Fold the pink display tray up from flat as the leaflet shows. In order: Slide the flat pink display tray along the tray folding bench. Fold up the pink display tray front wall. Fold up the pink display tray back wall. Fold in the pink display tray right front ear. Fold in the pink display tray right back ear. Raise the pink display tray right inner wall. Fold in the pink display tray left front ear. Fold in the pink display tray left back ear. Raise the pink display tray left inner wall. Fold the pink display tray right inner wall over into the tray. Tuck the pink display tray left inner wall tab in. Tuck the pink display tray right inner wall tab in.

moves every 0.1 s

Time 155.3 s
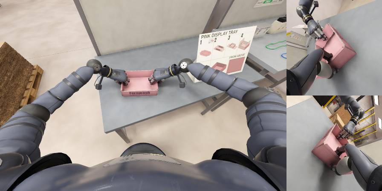C557 R519629359482595526402483493020t515534623i523570625m507568625r490542560l478540555e606578296 L465631359504596528400504500004t515465624i522446623m506446623r490456555l478458551e391591287

Rt503515495i499487497m499491497r500500499
Rt503516495i499487497
Rt504517494i499486496m500491497r500500499l501501499
R502506501t504519493m500490497r500500499
R502510501
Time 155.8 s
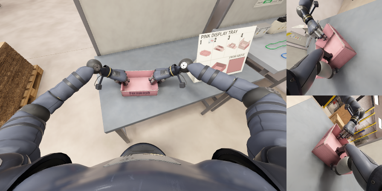C557 R519629359482595526402483493018t515535623i524569626m506567625r490542559l479541553e606578296 L465631359504596528400504500004t515465624i522446623m506446623r490456555l478458551e391591287

R502513501499501499500t504520492i498485496m499490496r500500498l500500499
R501515501498501498500t505521492m499490496
R501516501498500498500t503522492m499489496r500500498l500500498
Rm500490496
Rt503521492
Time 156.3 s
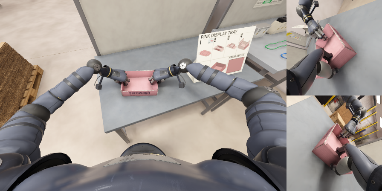C557 R519630360484595527401485493016t515535623i523567625m506565624r490544557l478541551e605578297 L465631359504596528400504499004t515465624i522446623m506446623r490456555l478458551e391591288

hold
R501516501498501499500
R501519501498501497500
R500522501498501496500
R499525501498502496500
